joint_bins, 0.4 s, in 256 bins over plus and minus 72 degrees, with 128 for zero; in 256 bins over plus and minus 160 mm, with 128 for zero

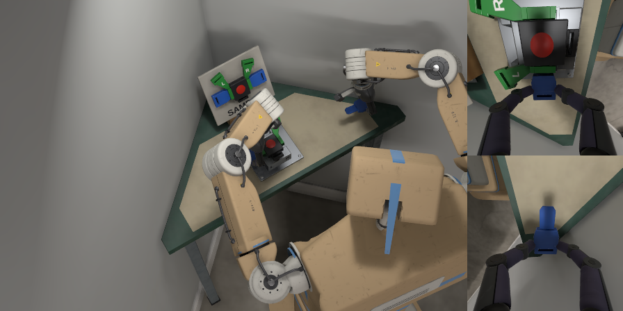R joints 114 9 -123 77 -76 23 155, 461 -215 82, 2 -17 -99, 100 -2 2, 34, tips 0 -24 145, 0 26 146. L joints 110 0 -121 70 -74 25 164, 457 156 63, 0 11 -99, -99 -12 -1, 32, tips 0 23 145, 0 -26 146. Torso joints 483. Base. Camera -360 408 1877, 42 -10 -90, -39 -92 -8

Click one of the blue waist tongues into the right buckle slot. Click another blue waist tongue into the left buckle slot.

128 128 128 128 128 128 128 37 128 128 128 128 128 128 128 128 128 127 128 128 128 35 128 128 128 128 128 128 128 128 128 128
